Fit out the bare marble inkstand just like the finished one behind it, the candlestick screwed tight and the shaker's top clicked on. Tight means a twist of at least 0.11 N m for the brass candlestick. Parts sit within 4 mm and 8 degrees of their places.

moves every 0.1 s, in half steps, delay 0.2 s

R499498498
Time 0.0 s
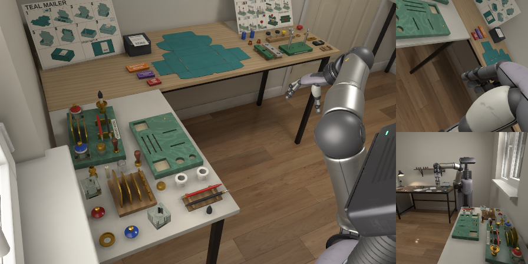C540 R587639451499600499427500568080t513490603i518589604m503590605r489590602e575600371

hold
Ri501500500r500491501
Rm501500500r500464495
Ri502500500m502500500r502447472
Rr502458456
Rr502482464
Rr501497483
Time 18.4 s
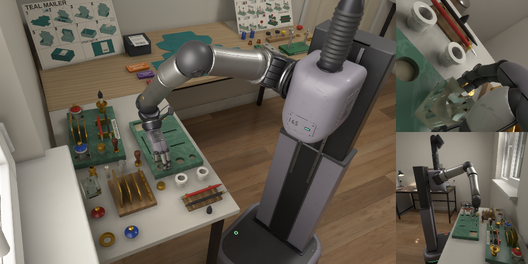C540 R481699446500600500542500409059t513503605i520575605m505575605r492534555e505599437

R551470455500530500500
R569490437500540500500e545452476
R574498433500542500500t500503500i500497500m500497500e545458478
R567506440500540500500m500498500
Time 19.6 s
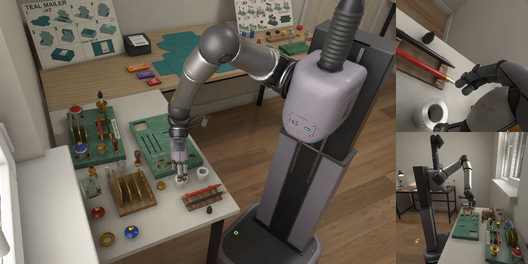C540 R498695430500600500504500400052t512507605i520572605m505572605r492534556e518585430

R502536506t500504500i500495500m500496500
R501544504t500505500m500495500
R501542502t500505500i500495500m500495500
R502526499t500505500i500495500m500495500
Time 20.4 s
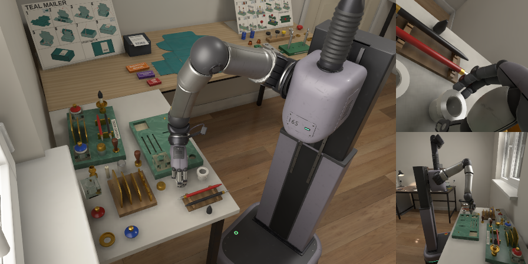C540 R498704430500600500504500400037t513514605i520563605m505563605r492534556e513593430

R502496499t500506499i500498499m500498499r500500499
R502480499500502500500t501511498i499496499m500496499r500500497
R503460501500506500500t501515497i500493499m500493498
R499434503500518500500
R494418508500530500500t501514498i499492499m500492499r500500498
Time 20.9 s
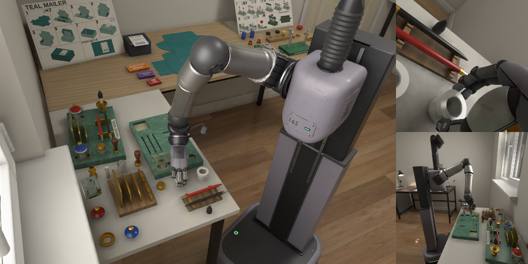C540 R498702430500600500504500400035t513515604i520562605m505563605r492534554e514590430

R478424524500540500500r500500498
R458444540500542500500r500500498
R440464556500544500500m500493498r500500498
R430478564500542500500
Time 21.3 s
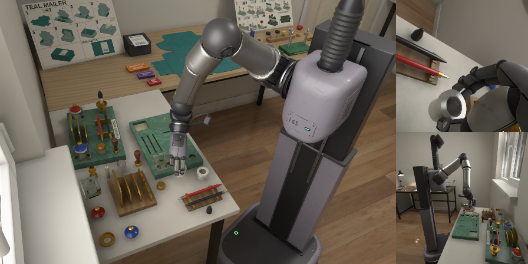C540 R496689433500600500485500401034t513515604i520561605m505562605r492534551e520579434

R435490562500540500500r500501498
R447498552500534500500
R468500531501522502500
R487500512r500501498
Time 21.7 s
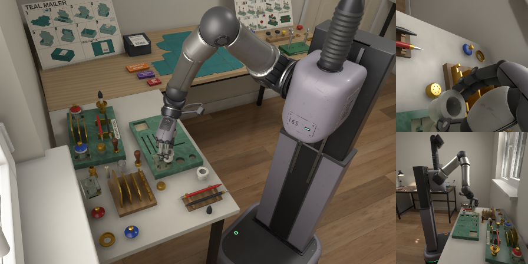C540 R483686445501600500458500409034t513515605i520561605m505562605r492535549e516579440

hold
hold
hold
hold
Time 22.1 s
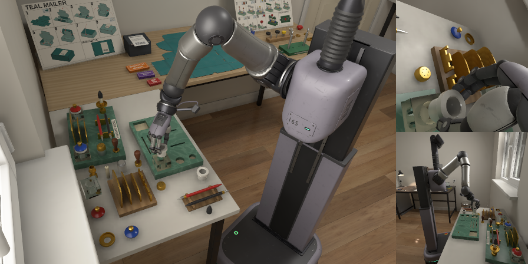C540 R481686447500600500454500411034t513515605i520561605m505562605r492536547e515579441

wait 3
R501512497
R499522496
R499524498
R499518498
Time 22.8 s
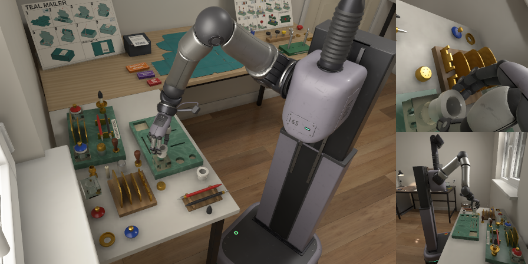C540 R481689446500600500454500411034t513515605i520561605m505562605r492536547e514581441

R502514499
R502514499500502500500
R502518499
R502524499
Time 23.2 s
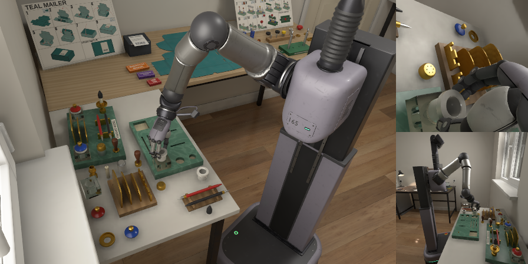C540 R481691446500600500453500412034t513515605i520561605m505561605r492536547e512583441

R502530499
R502526499
R502516499
hold
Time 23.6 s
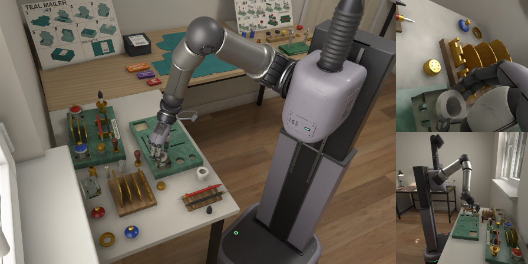C540 R481696446500600500453500412034t513515605i520561605m505561605r492536547e509587441

R502504499
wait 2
Rt500508499i500497499m500497499
Rt499500500i500499500m500499500
Rt500498500i500502500m500501500
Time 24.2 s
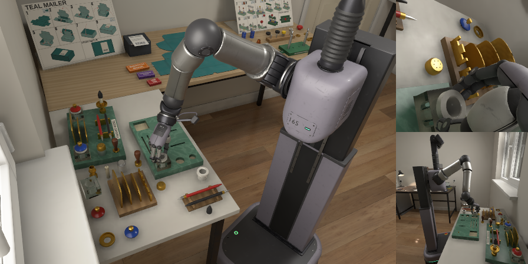C540 R481696446500600500453500412034t513515605i520561605m505562605r492536547e508587441

Rt500497500i500503500m500503500
Rt500496500i500504500m500504500
Rt500493500i500509500m500508500r500499502
Ri500509500m500508500r500499504
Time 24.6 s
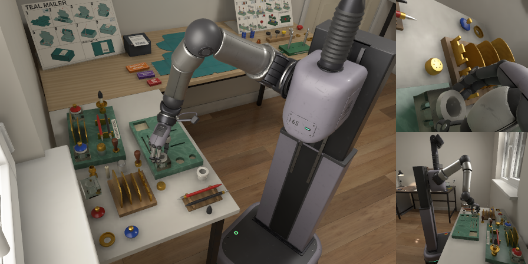C540 R481696446500600500453500412038t512513604i520563605m505564605r492536547e509587441

Rt500494500i500509500m500508500r500499504
Rm500503500r500499505
Rt501498500i500505500m500499500r500499505
Rt501502500i500502500
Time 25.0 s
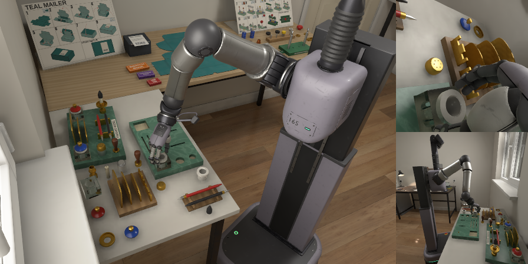C540 R481697446500600500453500412053t512506605i520571605m505573605r492534552e508587441

R501500497t500506500i500496500
R501482497500502500500t500512499i500492500m500496499r500501498
R500454494500510500500t501516499i500490500m500494499r500500497
R496444472500520500500i500493500m500494500
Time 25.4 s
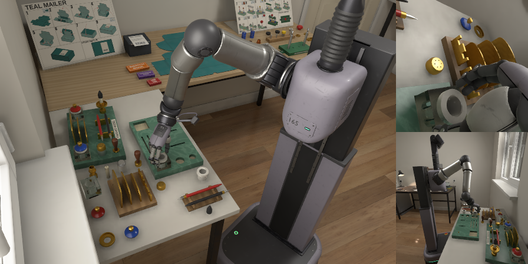C540 R481696446500600500453500412048t513509604i520570605m505570605r492534555e509587441

R487460439500532500500t500493500i500504500m500503501r500500502
R480482408500540500500t499489501
R475496391500546500500
R473500385500546500500t500505500i500495500m500495500e557504434
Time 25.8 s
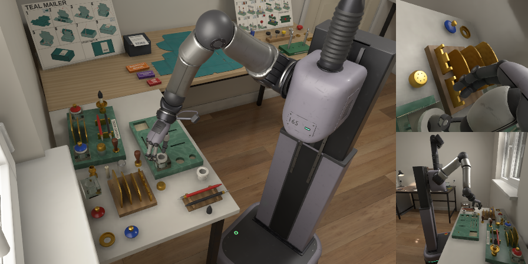C540 R478689437500600500439500421043t513513604i520568605m505569605r492534554e517580436

R472500383500546500500t500506500i500491500m500489500
R475500384500546500500t500506500i500495500m500495500
R475500384501548502500t500504500i500495500m500495500
R475500384501546502500t500501500i500500501m500499500
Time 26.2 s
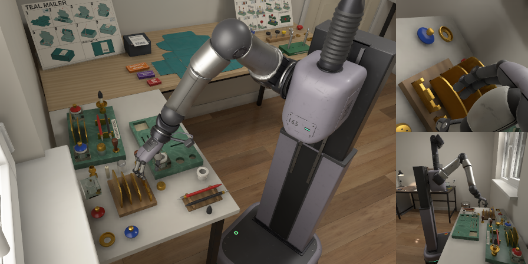C540 R472689414501600500416501445033t513516605i520563605m505562605r492534555e526582425

R475500384501546502500t500505499i500498500m500496499
R475502386498546501500t500502500i500498500m500498500
R477506390498548501500t500504499i500496499m500498499
R481518410500544500500t500499500i500499500m500501500
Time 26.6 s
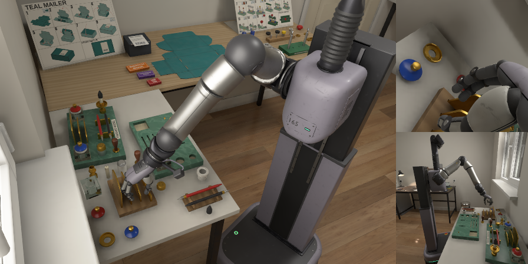C540 R467690396500600500405500468027t513520604i520561605m505559605r492534555e533587416

R487538437500540500500t500499500m500500501
R494542466500530500500
R500528485
R501508497499506503500
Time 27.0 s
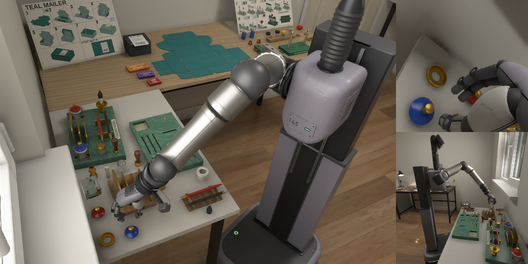C540 R464695383501600500400501493027t513519604i520559605m505559606r492534555e536599409

hold
hold
hold
R502498499
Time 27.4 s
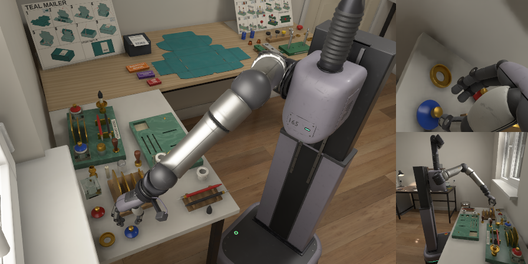C540 R464697383500600500400500496027t513519604i520559605m505559606r492534555e537601408

R502502499
R503518501
R503536503t500503500i500496500m500495499
R503544503t500504500i500495500m500494499
R501540502i500495500m500494500
R500526500500500500500t500504500i500495500m500495500
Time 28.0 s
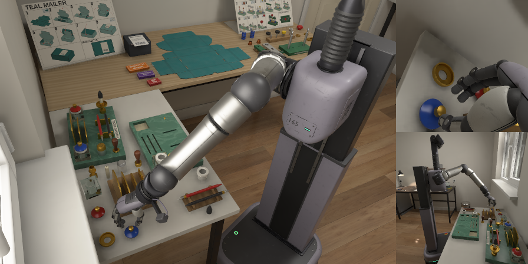C540 R464701383500600500400500496024t513521604i520557605m505556605r492534555e536606407

R503512501i500495500m500495500
Rt500503500i500494500m500495500
Rt500503500i500494500m500495500
Rt500504500i500494500m500495500
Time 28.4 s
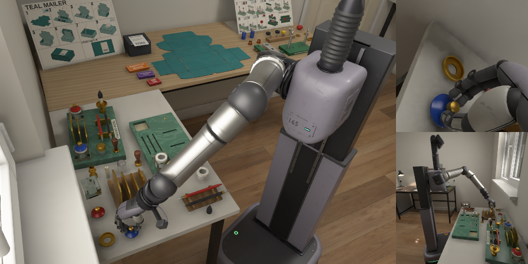C540 R464705383500600500400500496013t513525604i520551606m505550605r492534555e536608406

Rt500499500i500494499m500500499
Rt500503499i500498499m500498498
Rt500507498i499499499m500496498r500500498
Rt500506499i499500500m500497500
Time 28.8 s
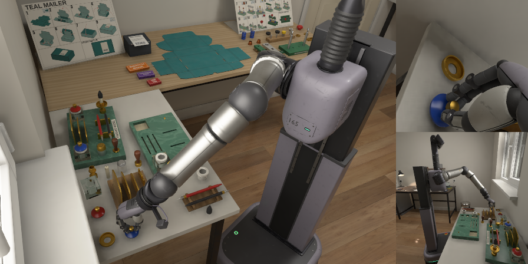C540 R464705383500600500400500496009t513525605i520545605m505547605r492534555e536608406

Rr500500498
R501496502i500498499m499497499r500500498
R501498502
hold
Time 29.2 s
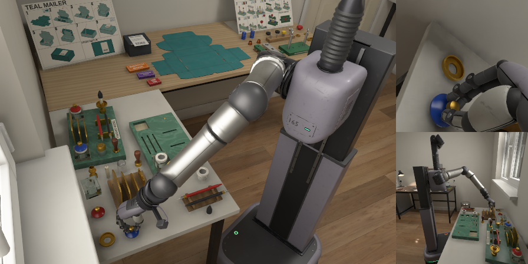C540 R464705383500600500400500496008t513526605i520546606m506547606r492534553e536608406

hold
hold
Re491494505
Re484490509
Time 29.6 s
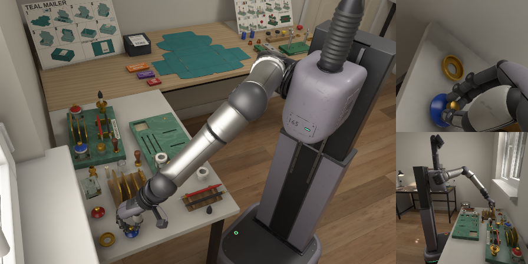C540 R464705383500600500400500496007t513526605i520546605m505547606r492534552e536608406

Re481486512
Re481488512
Re479488513
Re475490514
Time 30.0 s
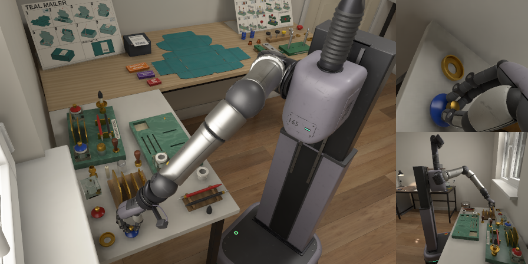C540 R464705383500600500400500496007t513526605i520546605m505547606r492534552e533606408

Re472486519
Re467486523
R501490502e468482525
R500474500500502500500e478472524
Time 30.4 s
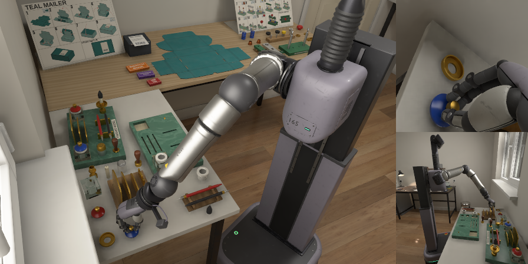C540 R464705383500600500400500496007t513526605i520546605m505547606r492534552e528604411

R503452501500508500500e488460523
R504428507500522500500e496444526
R510422526500532500500e503438529
R517438555500540500500e513440523
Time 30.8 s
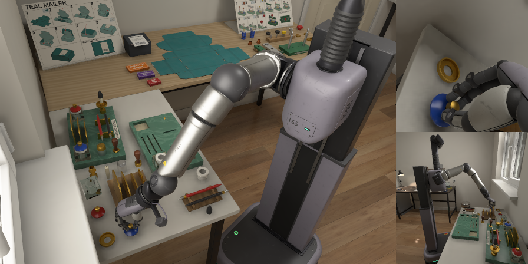C540 R464700383500600500400500499007t513526605i520546605m505547606r492534552e525598415

R523460583502542499500e522448516
R527474601502542499500e525454513
R529478606502542499500i499499500r500501499e518458517
R529480608500542500500t500506498e515460521
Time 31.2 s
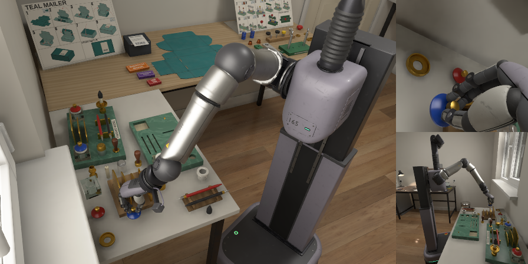C540 R467690396500600500404500526007t513526605i520546605m505547606r492534552e529588419

R529480608501544502500r500501498e513464521
R529482608501542502500i499498499
R529482608502542499500m500496498
R529482608502542499500
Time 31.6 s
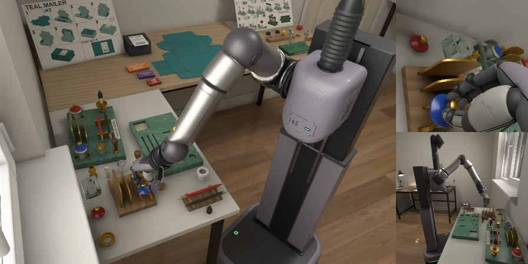C540 R472687413500600499412500548007t513527604i520547606m505547606r492535550e532581422

R530482610502544499500t499504499
R530482610500542500500i500498500m500497499e500474527
R529488600500542500500
R522506579500538500500r500500501
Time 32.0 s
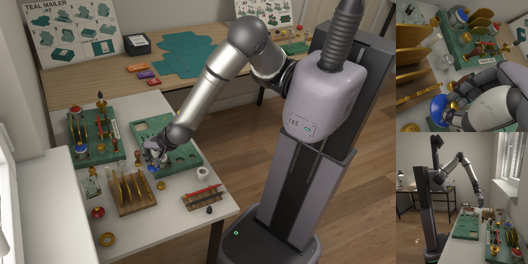C540 R477684433500600500428500569007t513526604i519546605m505547606r492535550e533576426

R516518554502532499500
R508516527
hold
R503500501
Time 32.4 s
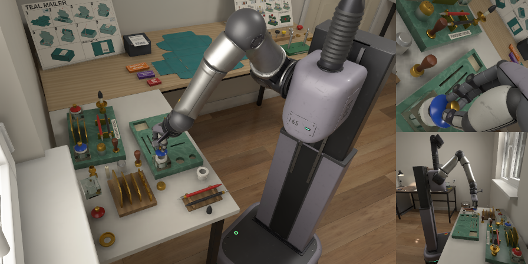C540 R481685446500600500445500584007t513526604i520546606m505547606r492535550e530576428

hold
hold
hold
hold
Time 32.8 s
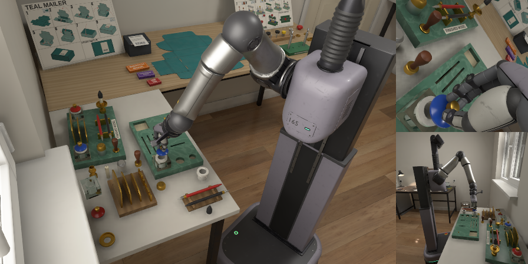C540 R481686447500600500446500584007t513526604i520546606m505547606r492535551e530576428

R501498497
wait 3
R497510499501500502500
R496522499
R496522499
R498518501
R500516500
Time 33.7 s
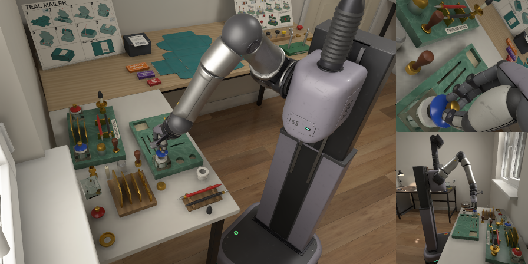C540 R480688447500600500446499584007t513526604i520546606m505547606r492535551e529579425

R502516499
R502510499
hold
R502500499
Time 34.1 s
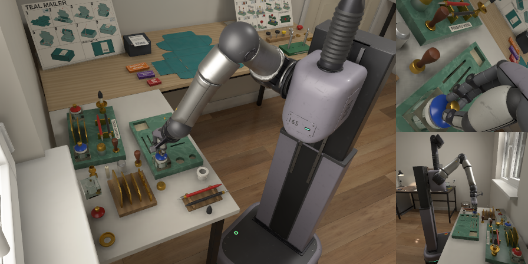C540 R480691447500600500446499584007t513526604i520546606m505547606r492535551e528582423

hold
hold
Rt500502499i500499499m500498499
Rt500501500i500501500m500500501
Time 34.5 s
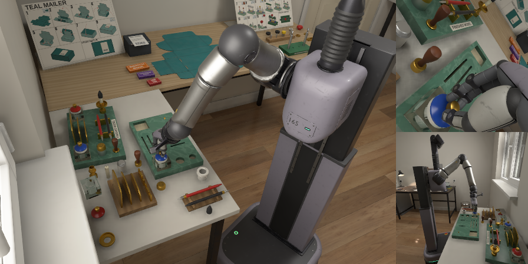C540 R480692447500600500446499584007t512526604i520546606m505547606r492535551e528582423

Rt500499500i500502500m500502500
Rt500497500i500503500m500503500
Rt500496500i500504500m500504499
Rt500493500i500511500m500510499r500500501
Rt500497500i500509500m500508500r500499503
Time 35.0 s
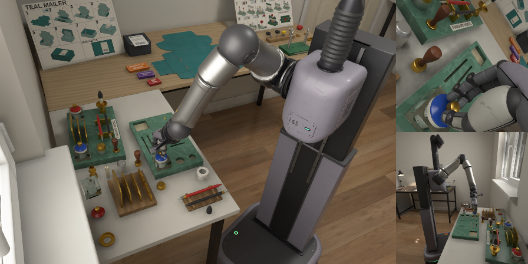C540 R480692447500600500446499584012t512524604i520548605m505549606r492535551e528582423

Rt501500500m500505500r500499504
Rt500502500r500499503
hold
Rr500500501
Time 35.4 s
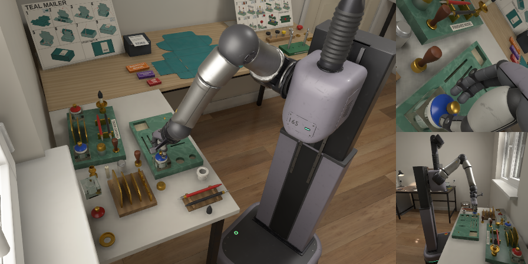C540 R480692447500600500446499584024t513520604i520557605m505558606r492534554e528582423

Rr500500501
R502484499500502500500
R502462499500504500500
R502448499500508500500
R503446501497514499500
